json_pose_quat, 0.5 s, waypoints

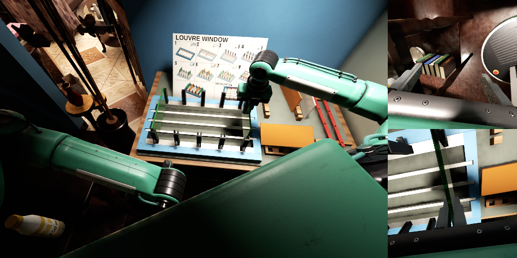R 465 -410 156, 0 0 -100, -49 -87 0, 6. L 298 65 90, 16 46 -87, -66 -61 -44, 110. Base. Head -24 56. Camera 120 -32 712, 52 -22 -83, -40 -92 0
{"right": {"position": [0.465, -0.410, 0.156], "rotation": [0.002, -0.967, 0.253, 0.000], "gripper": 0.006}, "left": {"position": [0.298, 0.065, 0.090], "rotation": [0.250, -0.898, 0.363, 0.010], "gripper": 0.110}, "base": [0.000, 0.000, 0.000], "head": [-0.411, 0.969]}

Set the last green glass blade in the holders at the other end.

{"right": {"position": [0.464, -0.410, 0.120], "rotation": [0.002, -0.967, 0.253, -0.004], "gripper": 0.000}, "head": [-0.412, 0.968]}
